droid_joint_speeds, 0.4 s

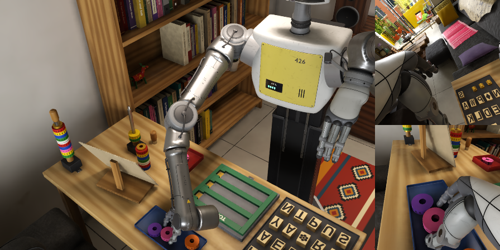R joints 74 17 -104 46 -106 94 12, 665 -201 823, 38 -32 -87, -67 -74 -2, 41, tips 12 11 134, 16 91 136, 7 47 80, -11 43 71. L joints 76 78 -28 118 -94 102 -125, 500 247 1339, 0 0 -100, -100 0 0, 104, tips 9 10 133, 25 -112 135, 6 -113 135, -11 -113 131. Torso joints 812. Base. Camera 1267 375 1990, -62 -46 -63, -55 83 -7

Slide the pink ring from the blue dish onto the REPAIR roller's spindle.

[0.00, 0.00, 0.00, 0.01, -0.01, -0.01, 0.00, 0.63, 0.001, 0.007, 0.000, 0.000, -0.011, 0.000, 0.000, 0.000, 0.000, 0.000, 0.000, 0.000, 0.00, 0.00, 0.00, 0.00, 0.00, 0.00, 0.00, 0.00, 0.000, 0.000, 0.000, 0.000, 0.000, 0.000, 0.000, 0.000, 0.000, 0.000, 0.000, 0.000, 0.000, 0.000, 0.000, 0.000]
